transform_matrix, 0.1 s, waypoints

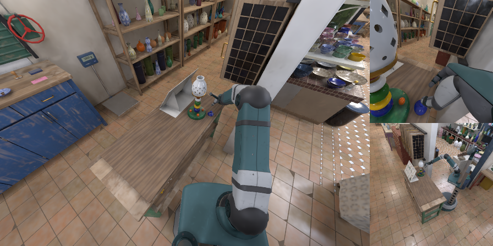R 768 39 175, 24 39 -89, 86 -51 1, 17, tips 15 24 124, 15 70 125, 6 44 74. Base. Head 7 52. Camera 15 182 847, 61 7 -79, 12 -99 0
matrix: 0.447 0.863 0.236 0.768 0.771 -0.505 0.388 0.039 0.454 0.009 -0.891 0.175; gripper: 0.017; thumb: 0.015 0.024 0.124; index: 0.015 0.070 0.125; middle: 0.006 0.044 0.074
base: 0.000 0.000 0.000
head: 0.119 0.903

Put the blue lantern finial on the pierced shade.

matrix: 0.487 0.827 0.282 0.765 0.720 -0.563 0.406 0.021 0.494 0.006 -0.869 0.101; gripper: 0.018; middle: 0.006 0.043 0.074
base: 0.000 0.000 -0.001
head: 0.109 0.902
